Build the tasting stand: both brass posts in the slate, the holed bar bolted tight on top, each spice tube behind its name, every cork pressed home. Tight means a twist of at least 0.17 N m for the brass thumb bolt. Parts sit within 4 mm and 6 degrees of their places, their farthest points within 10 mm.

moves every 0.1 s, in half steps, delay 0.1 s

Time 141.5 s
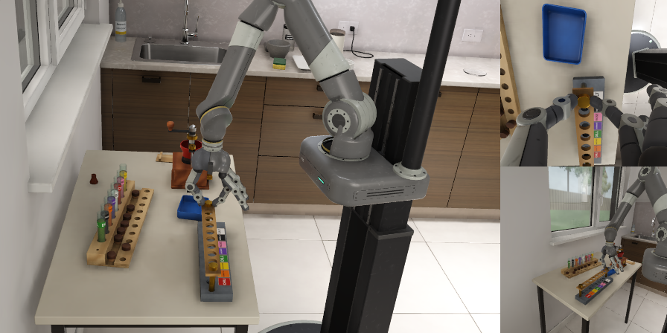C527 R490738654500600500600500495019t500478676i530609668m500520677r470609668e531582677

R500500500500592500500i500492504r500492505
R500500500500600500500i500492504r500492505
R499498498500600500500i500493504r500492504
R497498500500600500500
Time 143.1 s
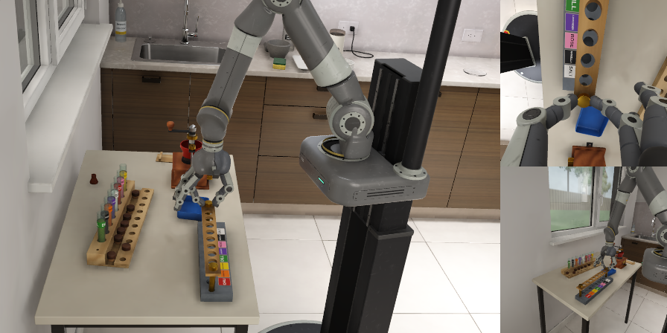C527 R490738653500600500400500495019t500478676i530595676m500520678r470596676e527577647

R498500504501602502500
R500498503500602500500
R500500503500602500500
R501500504500602500500
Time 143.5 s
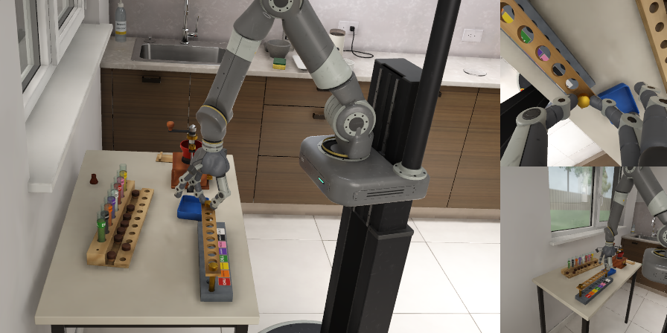C527 R490738653500600500426500567019t500478676i530595676m500520677r470596676e527578639

R501498504500602500500
R500498503500600500500
R501500502500600500500
R501500502500602500500
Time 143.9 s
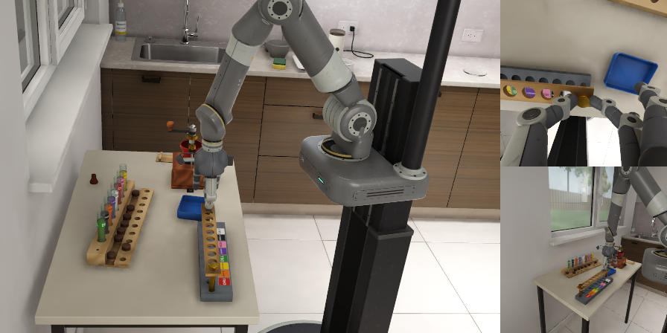C527 R490738653500600500495500600019t500478676i530595676m500519677r470596676e526580630

R501498502500598500500
R501498502502578499500
R501498502502556499500t500509497m500488496r500499500
R500498500500528500500t500503499m500496499
